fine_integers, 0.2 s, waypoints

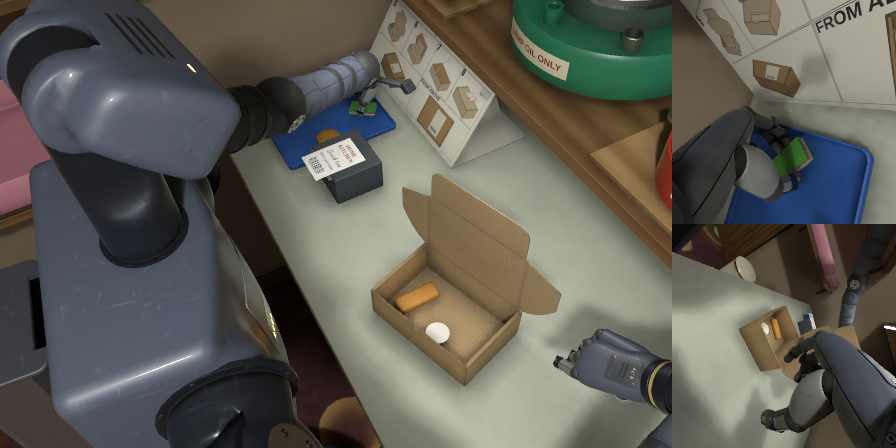R 523 -129 177, 24 36 -90, -66 74 12, 47, tips 15 5 124, 15 89 125, 6 44 74, -10 41 66, -22 39 60. L 510 709 21, -21 15 -97, -58 -81 0, 30, tips 15 -23 124, 24 -68 125, 7 -67 125, -10 -40 61, -21 -40 55. Base. Camera 124 -419 1064, 15 61 -78, 93 -35 -10
52314,-12937,17739,-9429,25874,3734,4686,1543,454,12422,1493,8917,12514,607,4364,7408,-1014,4054,6577,-2170,3911,5983,50952,70930,2122,-28966,9269,3832,2951,1546,-2285,12401,2395,-6787,12493,671,-6685,12504,-1002,-3994,6125,-2101,-4012,5523,0,0,0

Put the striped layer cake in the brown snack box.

52316,-12949,17738,-9429,25874,3733,4631,1539,465,12423,1563,8903,12514,608,4365,7419,-1018,4051,6531,-2126,3917,5951,50969,70932,3401,-28971,9274,3833,1410,1533,-2791,12304,2383,-6642,12455,652,-6412,12452,-1008,-4045,5968,-2072,-4053,5462,10,1,-3
